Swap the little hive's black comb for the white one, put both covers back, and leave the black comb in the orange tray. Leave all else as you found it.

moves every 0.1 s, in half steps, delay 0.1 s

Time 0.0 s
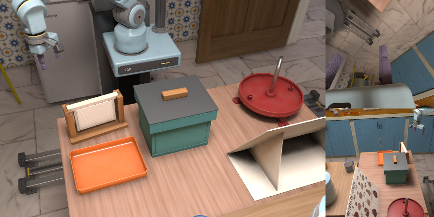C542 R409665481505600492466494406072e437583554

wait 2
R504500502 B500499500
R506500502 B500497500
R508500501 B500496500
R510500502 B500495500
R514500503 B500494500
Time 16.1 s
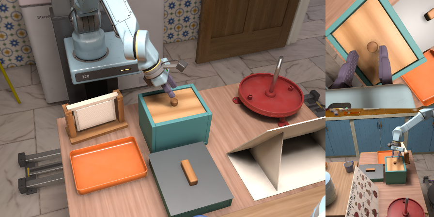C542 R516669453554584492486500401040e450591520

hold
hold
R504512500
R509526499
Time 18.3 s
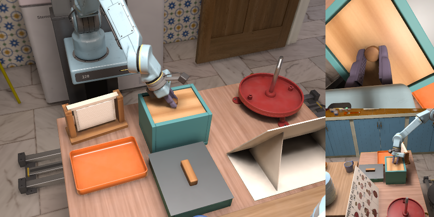C542 R518681454554584493488500401023e451596516

hold
hold
hold
R500486500
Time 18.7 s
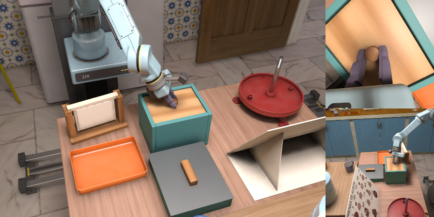C542 R518681454554584493488500401023e451596516

R502470501500502500500
R504460510500506500500
R509462525500512500500
R522464552500518500500
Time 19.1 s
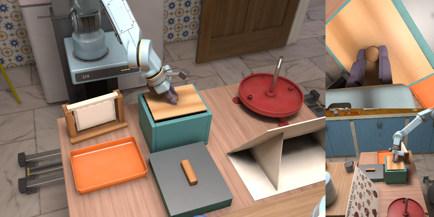C542 R518676455554584492486500401023e451593519

R532468576500520500500
R538476593499518502500
R537486599499514502500
R540496603500510500500
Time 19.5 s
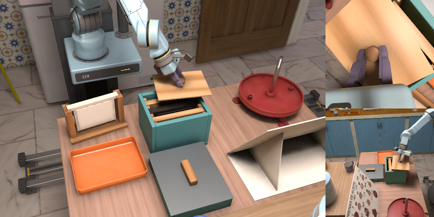C542 R524669470552584485472500404023e455584533

R542506599500506500500
R546516599500504500500
R547526592500506500500
R549544582
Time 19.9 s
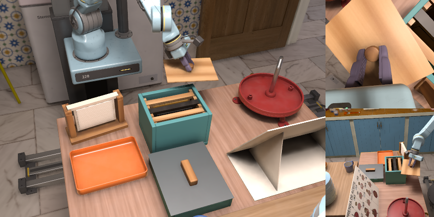C542 R534671494551584481466500406023e460579549

R551560566500504500500
R551578544
R546590525500502500500
R541600506501502498500
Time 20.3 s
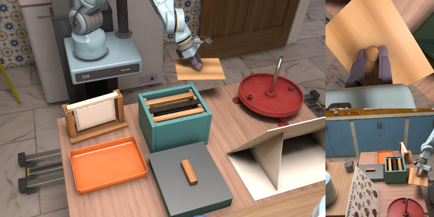C542 R545685507550584480463499407023e472586546

R535600495
R523594490
R516586492500500500500e529562439
R509564495
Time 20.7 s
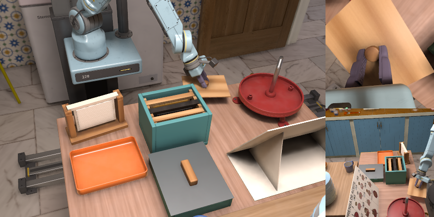C542 R551705507550584479463500407023e478597533

R503542499
R498524499
R498518499
R500508500
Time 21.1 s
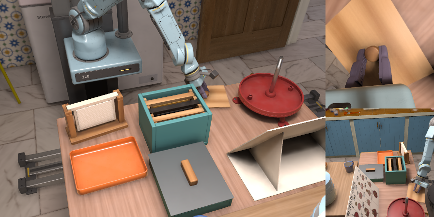C542 R552715506550584479462500407023e481605526

hold
hold
R500500500
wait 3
R500500500500500500513
hold
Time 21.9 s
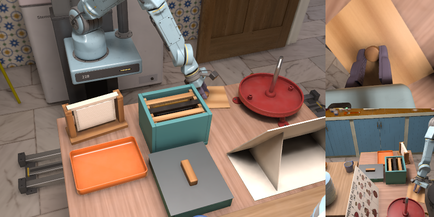C542 R552716506550584479462500407023e481605526

hold
hold
R500494500
R499480497
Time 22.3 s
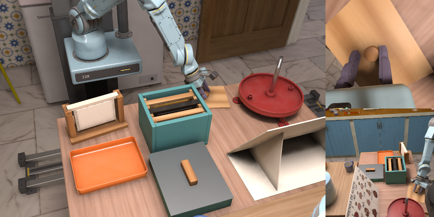C542 R552715506550584479462500407036e481605526

R496460494500498500490
R496438490500490500500
R492422482500480500500
R488412467501476498500
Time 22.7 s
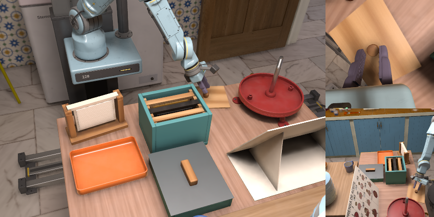C542 R551705504551584482467500405026e478599529

R481410456501474498500
R475412449500472500500
R471420443498472499500
R466428434499472497500
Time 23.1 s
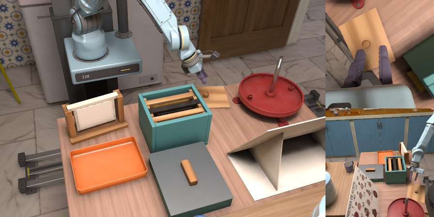C542 R546684493555583494489500401026e463590529

R459438425501472498500
R453452420501474498500e448514453
R450466417501474498500
R447478414501474498500
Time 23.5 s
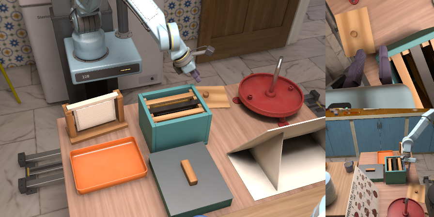C542 R538674479556583504507500400026e455591523

R449486419500474500500
R449492423500476500500
R457494437501482498500
R469496455501488498500
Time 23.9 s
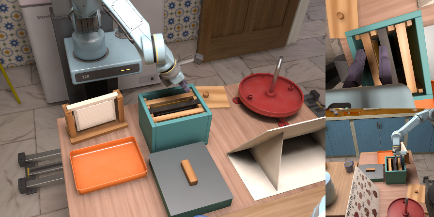C542 R527671461555582514525500403026e448599512

R483498474500492500500
R492500488
R499500497500498500500
R500500500
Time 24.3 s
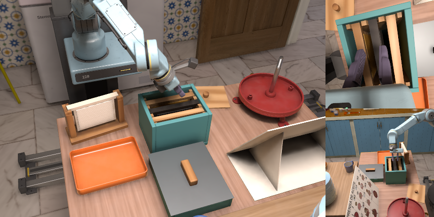C542 R523670456555582517530500405026e446603507

hold
R496506498
R488518497
R483532495
